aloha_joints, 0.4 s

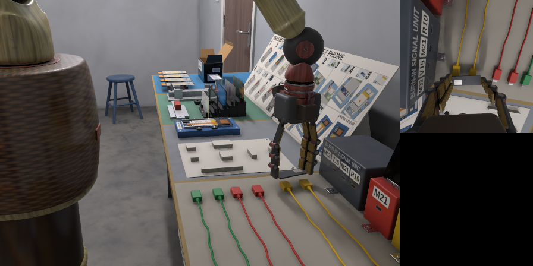R joints 15 43 34 67 0 35 58, 670 -169 846, 0 0 -100, -96 -29 0, 75. Torso joints 336. Camera 377 -912 1217, 10 93 -35, 99 -10 0
[0.259, 0.751, 0.594, 1.173, 0.002, 0.618, 1.019, 0.57, 0.336]

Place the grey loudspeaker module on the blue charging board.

[0.189, 0.607, 0.641, 1.310, 0.004, 0.581, 0.940, 0.54, 0.336]
